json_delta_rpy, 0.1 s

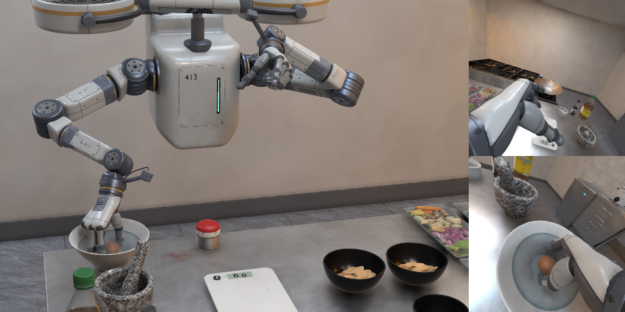R 484 -309 888, 16 15 -98, 68 -73 0, 36, tips 15 19 124, 24 71 125, 6 71 125, -10 42 56, -22 42 51. L 444 59 1278, 54 -68 -50, -84 -47 -27, 72, tips 15 12 123, 16 -105 124, 6 -44 75, -10 -40 66, -21 -39 60. Camera 2153 -455 1815, -89 24 -38, 25 97 2

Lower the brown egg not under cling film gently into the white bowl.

{"right": {"position": {"x": 0.0, "y": 0.1, "z": -1.9}, "grip": 0.22}}
